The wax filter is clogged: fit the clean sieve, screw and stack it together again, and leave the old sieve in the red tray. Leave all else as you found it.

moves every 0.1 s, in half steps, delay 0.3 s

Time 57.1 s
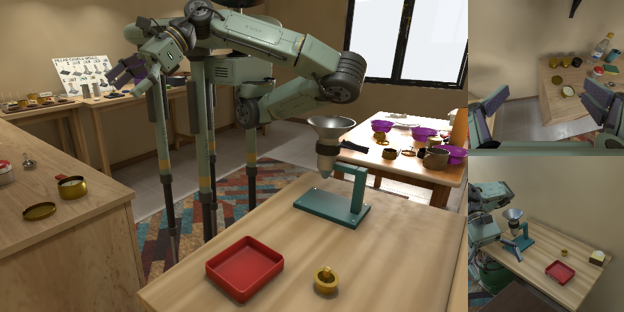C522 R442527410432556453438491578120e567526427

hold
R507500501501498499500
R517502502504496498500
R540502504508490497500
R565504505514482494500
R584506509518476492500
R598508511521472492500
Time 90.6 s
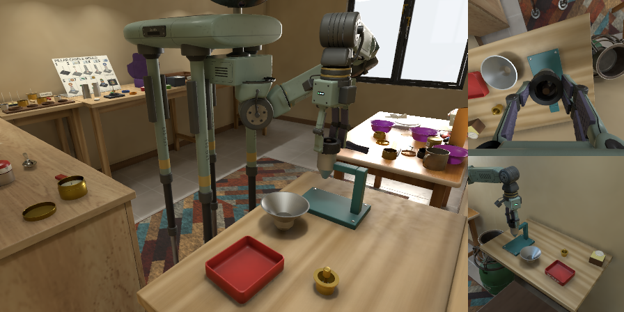C522 R559562415500600500576500565054e601520493

R501498501500386500500e499500499
R501498501500386500500e500502497
R500498500500386500500e499498499
R500496500500384500500e499496501
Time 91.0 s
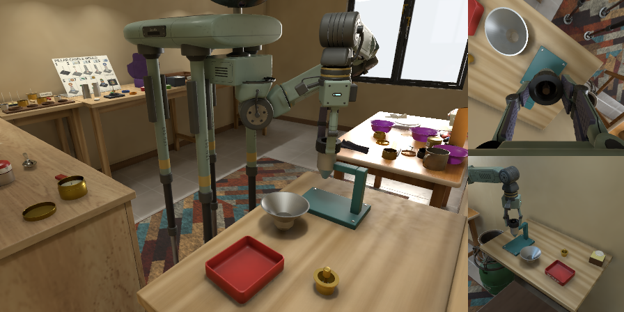C522 R559562415500600500503500600054e600520493

R501496501500384500500e500500500
R500496503500384500500e501502499
R499496501500386500500e500498500
R499496501500388500500e499496501
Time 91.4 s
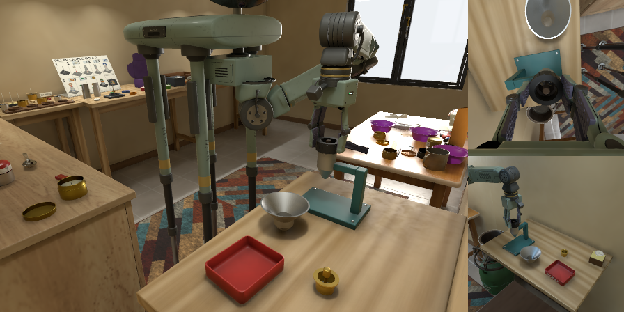C522 R559562415500600500429500570054e600520493

R499496501500386500500e500500500
R499496501500386500500e500502500
R499496501500386500500e499498501
R499496501500386500500e497494503
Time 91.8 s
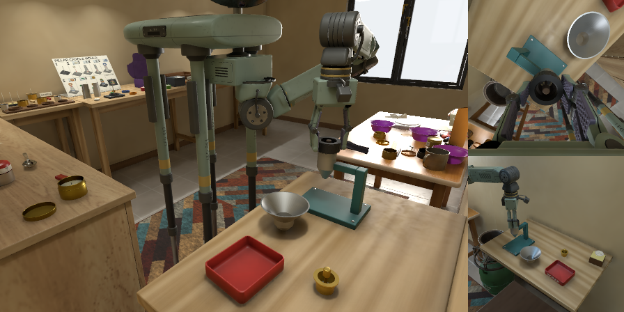C522 R559562415500600500400500494054e600520493

R499496501500384500500e500500500
R499496501500388500500e501502499
R500494500500388500500e499496501
R500494500500390500500e499496501
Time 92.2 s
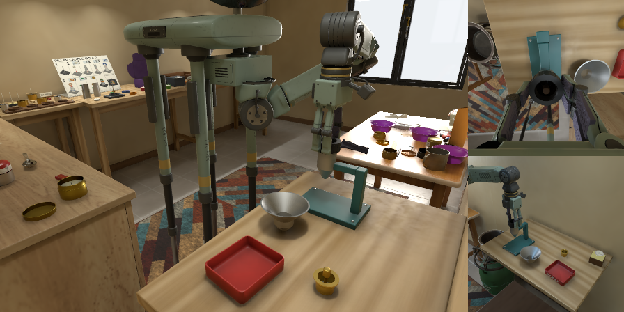C522 R559561415500600500438500422054e600520493

R500494500500414500500
R500496500500448500500e490482508
R500500500500474500500
hold
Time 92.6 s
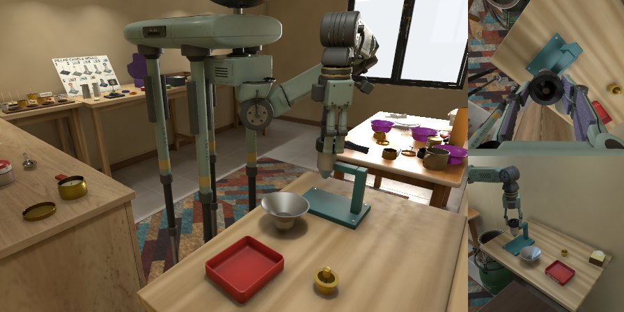C522 R559561415500600500515500401054e600520493

hold
hold
R500496500
R500490500
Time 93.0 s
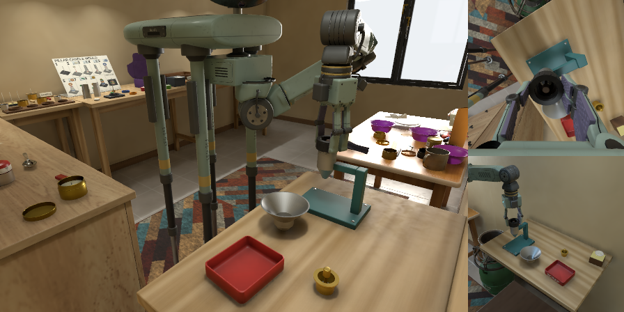C522 R559561415500600500538500408054e599517494

R500478500
R499468499
R498464490500502500500
R497464476500508500500
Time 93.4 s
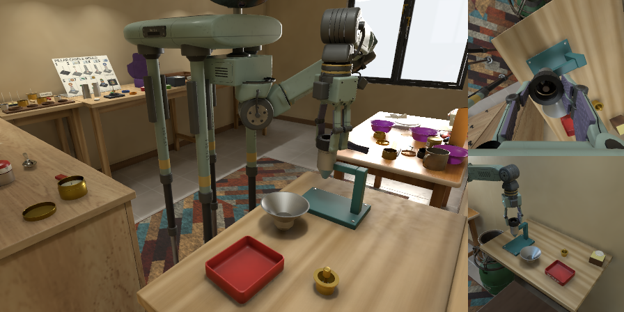C522 R559559415500600500538500407054e599517494

R496480456500516500500e500506446
R494498435500522500500e510532417
R493526418499530499500e509544403
R493548413499534499500e503540411
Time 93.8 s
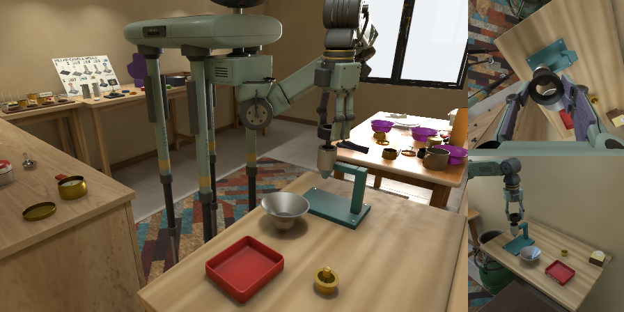C522 R559552412500600500534500406054e597514492

R492568417499536499500e500542422
R494582427499536499500e501546436
R494592435497538500500e500542449
R494598441497538500500e499542456
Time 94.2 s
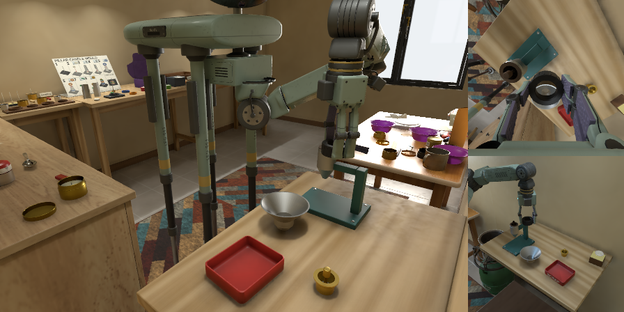C522 R557558395500600501513501401054e598521473

R496600451497536500500
R498600458497534500500
R499586469497530500500
R499572477499526499500
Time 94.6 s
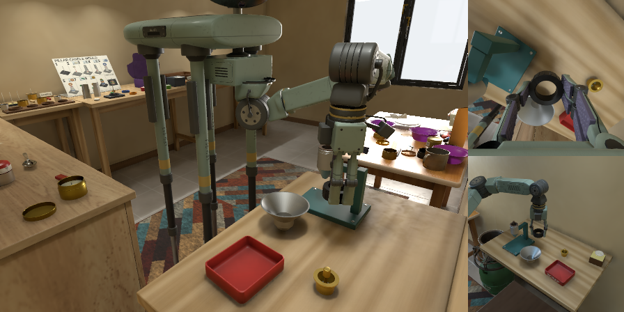C522 R555578382500600501486501401054e597530461

R499546486500516500500
R501524493500508500500
R500508500
hold
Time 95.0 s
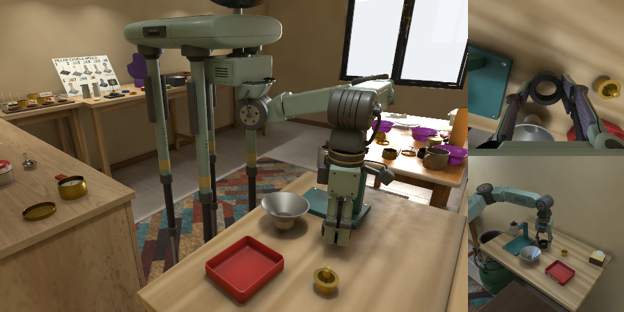C522 R555595375500600500465500406054e598540455

R500500500
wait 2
R500502500
R500506500
R500512500
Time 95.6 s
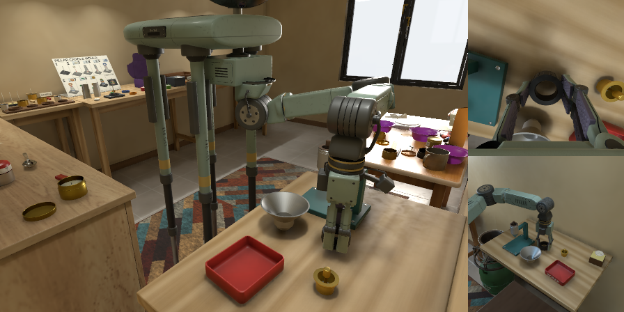C522 R555597375500600500464500407054e598542454

R500516500
R500514500
R500508500
R500504500499500501500
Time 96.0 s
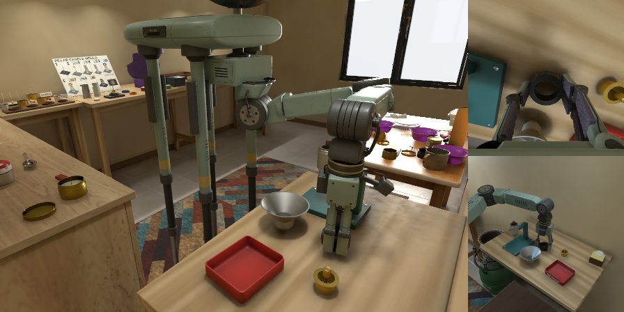C522 R555599375500600500464500407054e598543454

hold
hold
hold
R500498500500500500516
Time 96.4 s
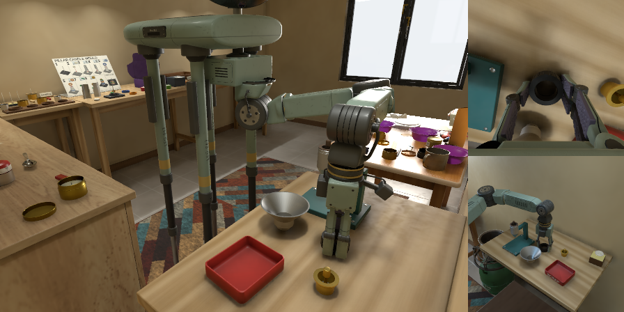C522 R555600375500600500464500407054e598544454

hold
R500500500
hold
hold
hold
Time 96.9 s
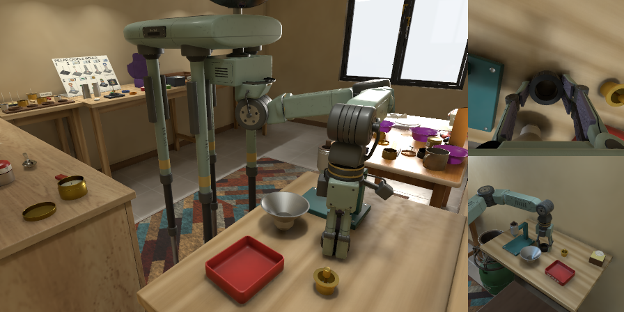C522 R555600375500600500464500407058e598544454

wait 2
R500492500
R500480500
R500460503497504497500
R502444507494510495500
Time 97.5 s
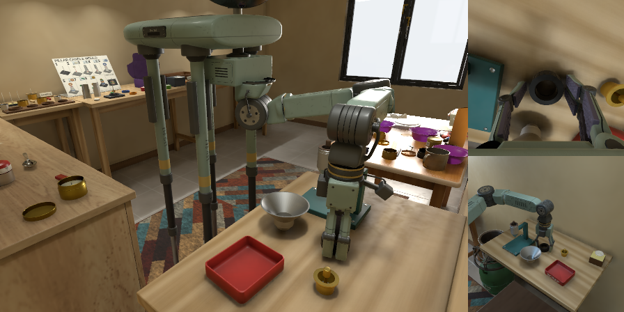C522 R555600375500600500464500407070e598544454

R502426513488518492500
R502418521487524491468
R503416532484528488500e511468548
R503420541482530487500
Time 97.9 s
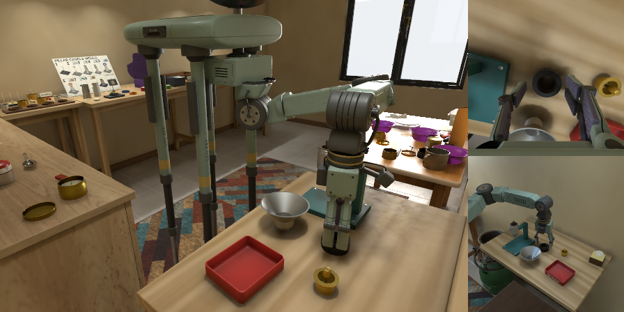C522 R555593375501600497461498408071e598540456

R504428549482530487500
R506432556482530484500
R506436562484530482500
R506438568485530481500
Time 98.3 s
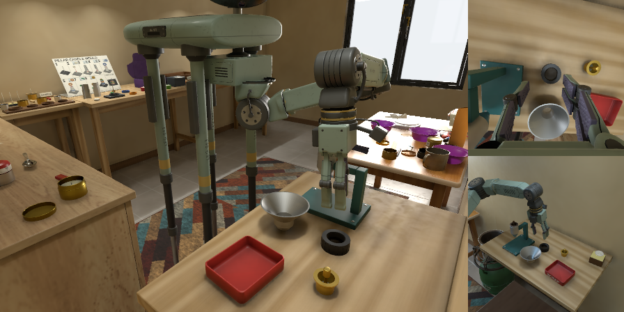C522 R555575382508598484443491418056e600532465

R506444570486528479500
R507448576486528479500e509506576
R505458575488526481500e511518572
R506470568491524481500e509522565
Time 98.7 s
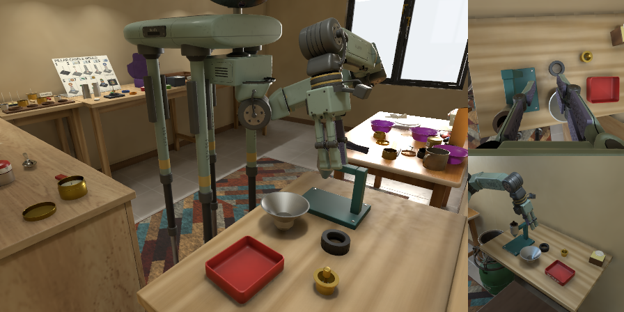C522 R557561395515594469425490434038e603528481

R505484554492518485500
R503492538494512489500
R502498521497506494500
hold
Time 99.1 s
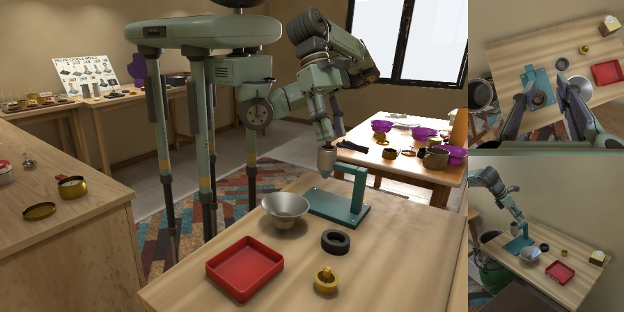C522 R558552410521587456413496451038e605531497

hold
hold
R500506500501500499490
R500514500
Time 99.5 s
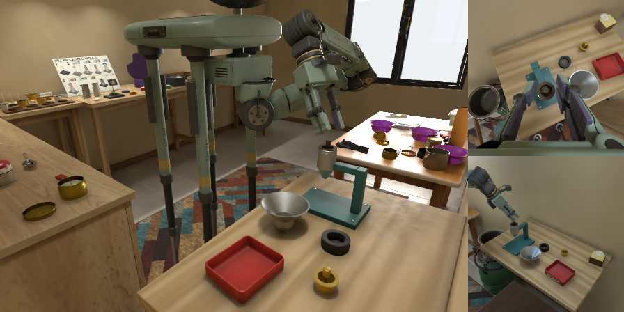C522 R559551416523584452410499456038e606533503

R500524500501502501500
R500530500
R499526499500500500500
R499518499500500500472
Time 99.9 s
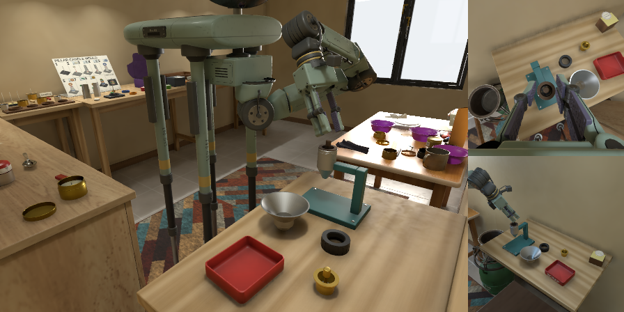C522 R559552416524585452410500456033e606533503

R500508500500500500500
R501504501
hold
hold
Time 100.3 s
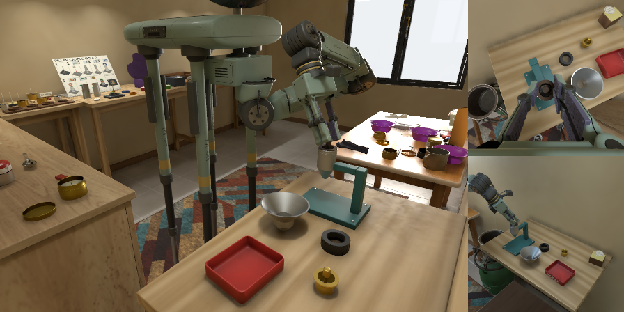C522 R559557416523585452410500457025e606536503

hold
R500498500
R500492500
R500482500
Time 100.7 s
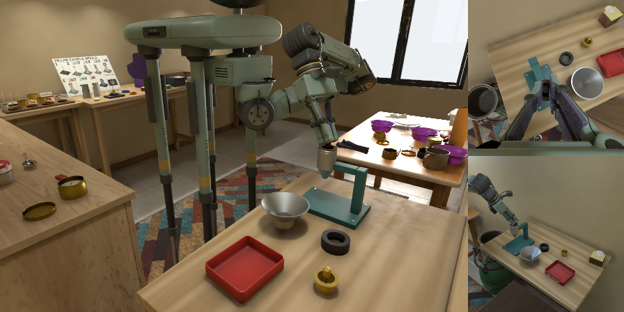C522 R559558416523585452410500457011e607536503

R500472500
R500464500
R500460500
R496454499
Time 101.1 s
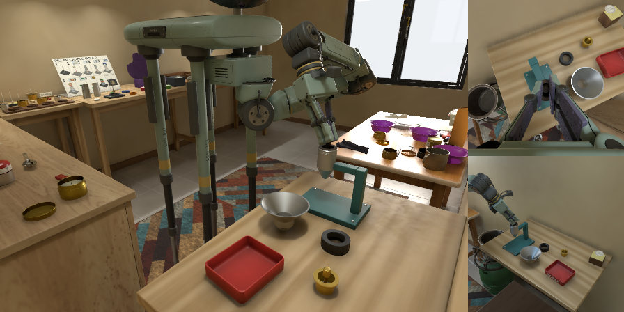C522 R559557416522585453410500457011e606536503

R491458495500502500500
R482478481501506499500e497484468
R470502462501510499500e498486452
R452518443501514501500e494484435
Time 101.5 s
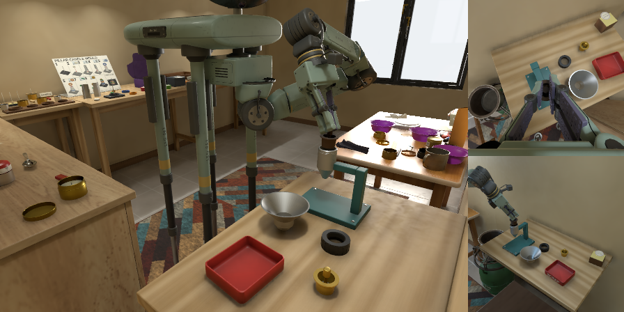C522 R559549415523585452410500457011e605532502

R439530431501516501500e491484424
R433538423501520501500e489490414
R430542420500522500500e486496411
R430544420499522501500
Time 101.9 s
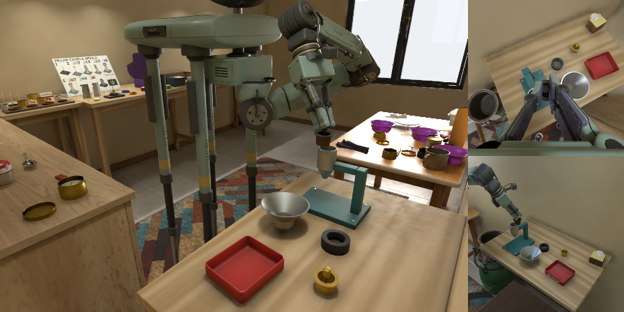C522 R552548408520586452407501463011e604528493

R430546420499520501500
R430548423499522501500
R431550424499522501500
R433552423499522501500
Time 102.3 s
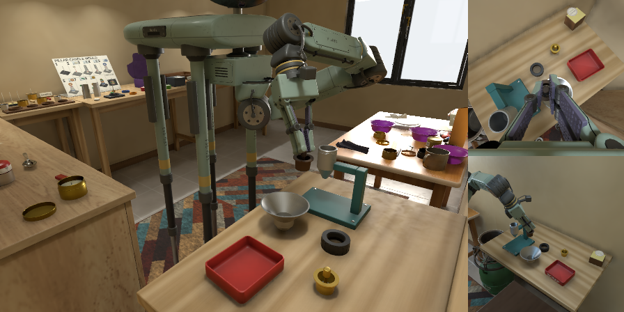C522 R537556392513586451403501476011e600526474

R433552423497522500500e471528419
R436554425497520500500
R439556431496520502500
R451550444496518502500
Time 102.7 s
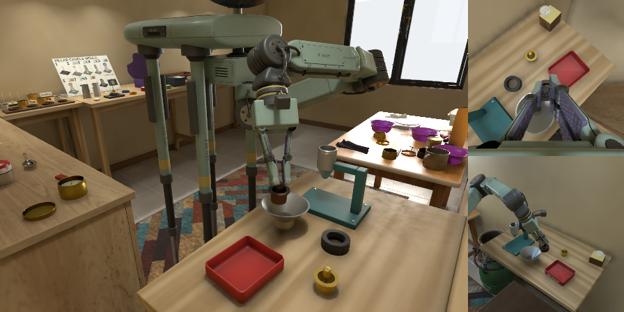C522 R523566376505586450400500491011e594527457

R463542458497514500500
R478528474499508501500
R489514488
R497506497
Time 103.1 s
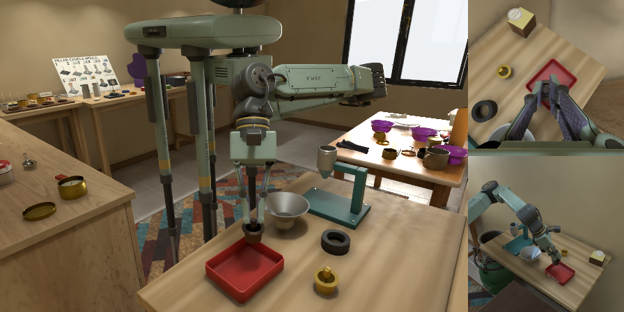C522 R510578362497586448400500505011e587534442

hold
hold
hold
R500506500
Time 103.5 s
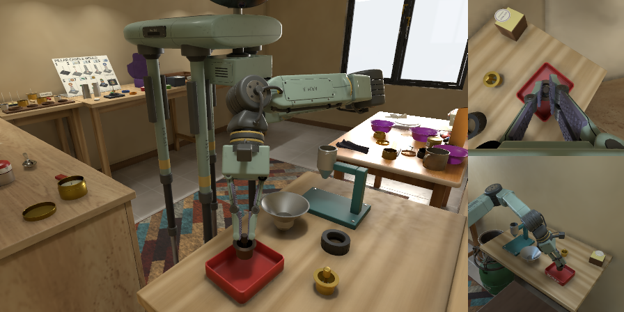C522 R507581358495585448400500509011e585536439

R500514500
R500528500
R500536500499502499500
R500536500
R501526501
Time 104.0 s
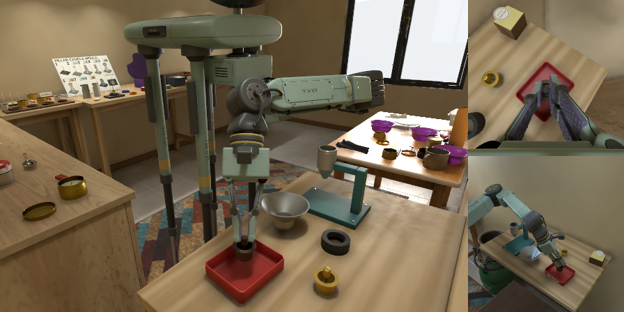C522 R507583358495585448400500509011e586537439

R501514501
R500506500
hold
R500502500
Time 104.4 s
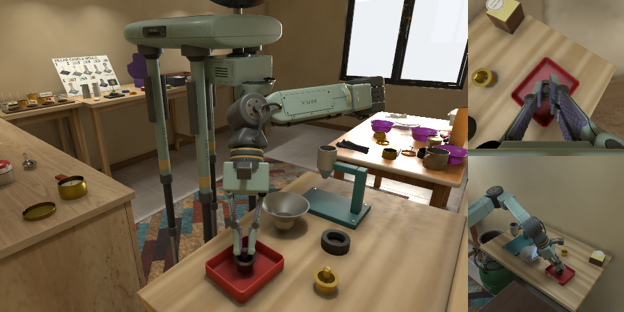C522 R507590358495585447400500510011e586540439

hold
hold
R500500500501500501517
hold
hold
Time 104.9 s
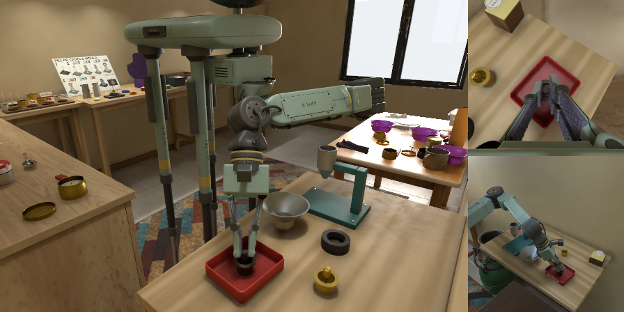C522 R507591358495585447400500510011e586540439

hold
R500500500
hold
hold
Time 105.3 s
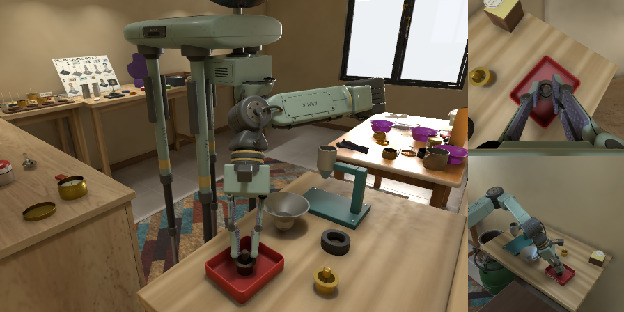C522 R507591358494585448400499510026e587540439

hold
R501492499
R504482498499498499500
R518468495499496499500
R535460491499492499510
R561462483499488499500
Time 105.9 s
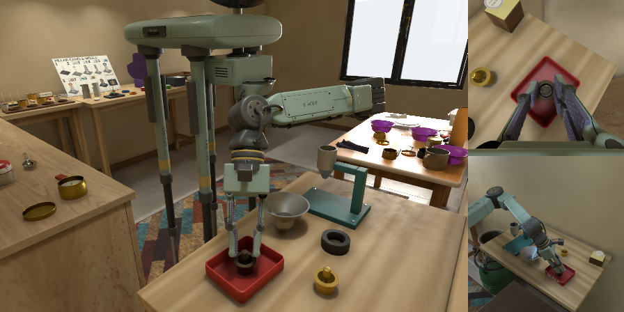C522 R507590358495585448400500510028e587540439

R582472478497484500500
R598486473497482500500
R601500472497482500500
R589512476496482499500
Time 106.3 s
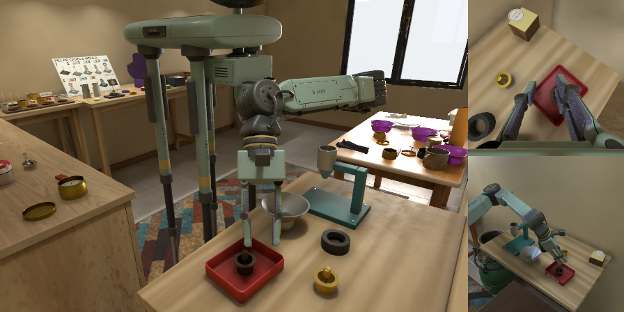C522 R517582355499584446400501503038e588537442

R571516481494486500500
R549516488496490499500
R527512494499494499500
R508506497
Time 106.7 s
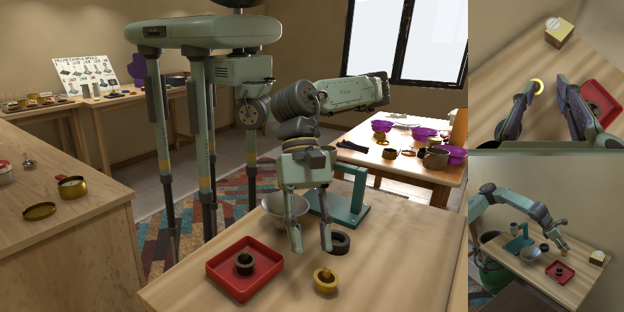C522 R536583350506583444401500490038e594538449

R501502499
hold
hold
R500506500500500500490
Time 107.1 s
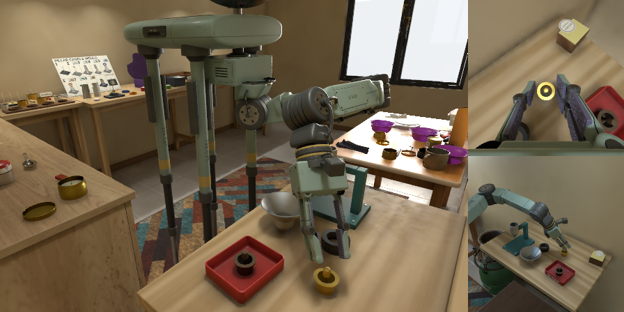C522 R541585348508582444401500486038e595540451

R500514500
R500524497
R500530497
R500526500
R500516500499500501472
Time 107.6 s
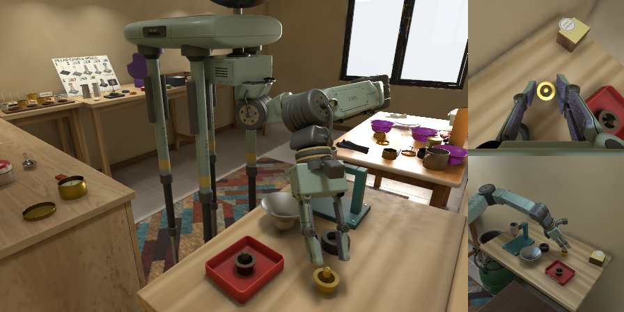C522 R542586348508582444401500486035e596541451

R500508500
R500506500
hold
hold
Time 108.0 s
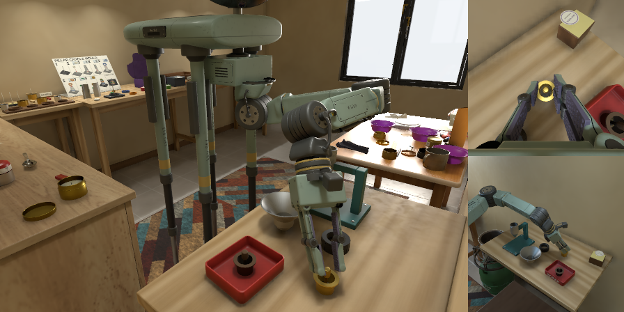C522 R541591348508582443401500486025e596543451

hold
R501492501
R502480504501498499500
R504458514500496500500
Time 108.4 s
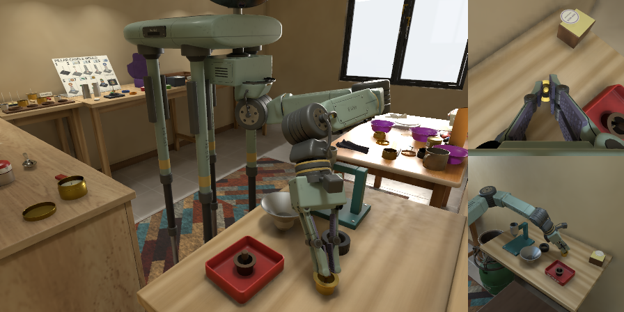C522 R541592348508582443401500486011e596544451

R504436525500494500500
R511420542500492500500
R513412555501490499500
R516414566500488500500
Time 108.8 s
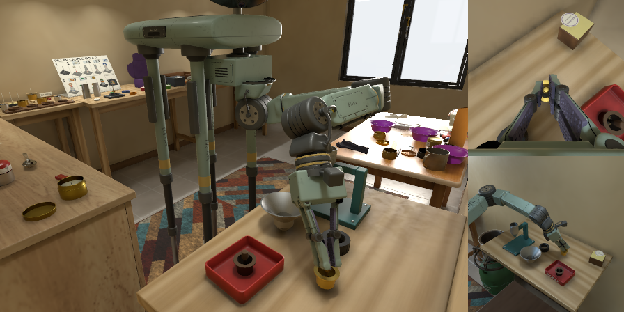C522 R542587349509582444401500485011e596541452

R516416574501488501500
R518424578501488501500e511474556
R518428584503488500500e516500545
R521436590501488499500e518506549
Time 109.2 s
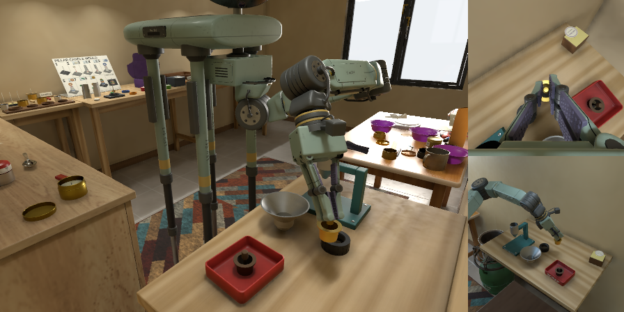C522 R545570360513582444402500478011e597532460

R523444594500488500500
R525454598500488500500
R525464604503488500500
R525480604503488500500e509494589
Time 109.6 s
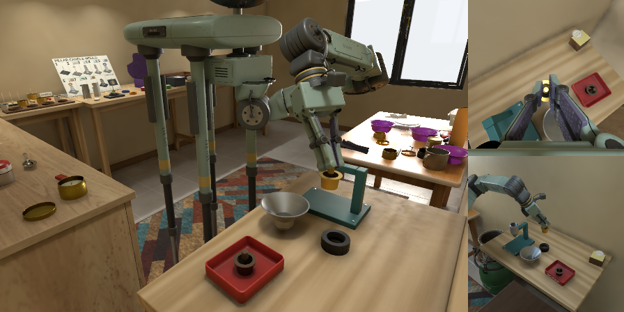C522 R549554378517582445405500470011e601529472

R525494604501488501500e509506594
R523506594500490500500
R519514571500492500500
R512512546503494500500
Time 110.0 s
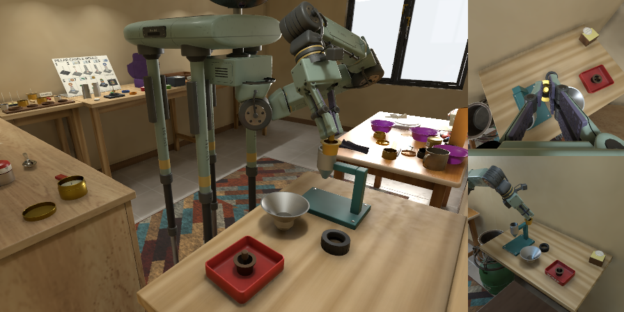C522 R554547399521582447407500462011e603528489

R506508527
R503504511
hold
hold
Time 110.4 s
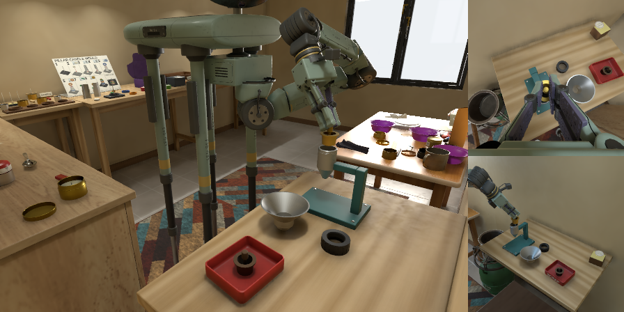C522 R558548415525582448410500457011e605532503

hold
R500504500
R500508500
R500518500
